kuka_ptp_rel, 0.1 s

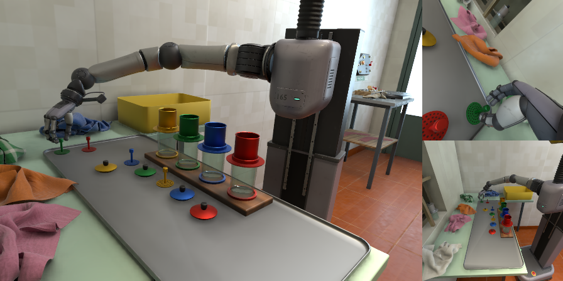R joints 101 75 54 51 -37 -43 -56, 509 -550 51, 6 1 -100, 99 15 6, 23, tips 13 21 105, 20 57 105, 5 58 105, -8 34 56. Torso joints 750. Base. Camera 910 288 327, -78 -55 -30, -59 81 6

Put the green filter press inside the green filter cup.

PTP_REL {A1 -0.34, A2 -0.09, A3 0.09, A4 -0.23, A5 0.37, A6 0.03, A7 -0.32}
GRIP(13.3)
SET_thumb({thumb_x -0.1, thumb_y 3.0, thumb_z 0.0})
SET_index({index_x 0.0, index_y -2.6, index_z 0.0})
SET_middle({middle_x 0.0, middle_y -2.4, middle_z 0.0})
